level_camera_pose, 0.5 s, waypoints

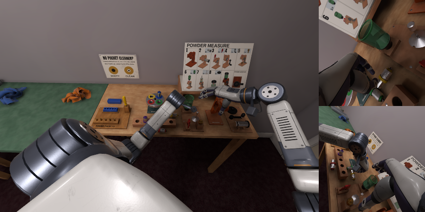R 241 429 412, -26 94 22, -71 -34 62, 96, tips 15 -12 123, 21 106 124, 4 106 125, -13 107 122, -28 104 102. L 83 603 535, -24 97 8, -37 -1 -93, 2, tips 16 -34 122, 17 -60 123, 6 -43 72, -10 -40 65, -21 -39 58. Base. Head 42 47. Camera 1484, 0 73 69, 100 0 0
R560607353474594522429466562096t500500500i500500500m500500500r500500500l500500500 L521651384476597508463499407002t500500500i500500500m500500500r500500500l500500500 B500500500 E500500

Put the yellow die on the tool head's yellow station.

L524660382478597509499510400016t499510503i499491503m500500502r500500501l500500501 E499500
